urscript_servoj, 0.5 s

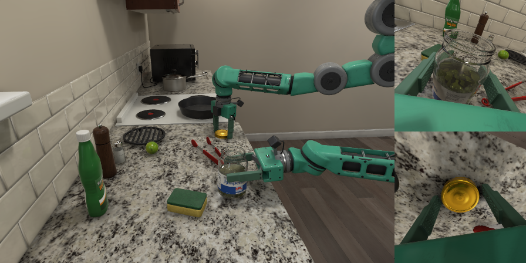R joints 43 -9 72 30 38 -114 -17, 372 -587 10, 0 0 -100, -20 98 0, 83. L joints -48 17 -2 71 90 29 78, 554 -230 78, 91 -39 -12, -39 -92 0, 83. Torso joints 479. Base. Camera 875 304 459, -36 -84 -40, -92 40 -2
servoj([0.7566, -0.1642, 1.2571, 0.5294, 0.6565, -1.9904, -0.2981]) # right
rq_move(52) # right
servoj([-0.8408, 0.3049, -0.0398, 1.2360, 1.5704, 0.5125, 1.3558]) # left
rq_move(52) # left
set_torso([0.479])
set_base([0.000, 0.000, 0.0000])

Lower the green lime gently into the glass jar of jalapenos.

servoj([0.7539, -0.1815, 1.2963, 0.5598, 0.6898, -2.0552, -0.4297]) # right
servoj([-0.8410, 0.3076, -0.0402, 1.2330, 1.5686, 0.5131, 1.3541]) # left
rq_move(93) # left
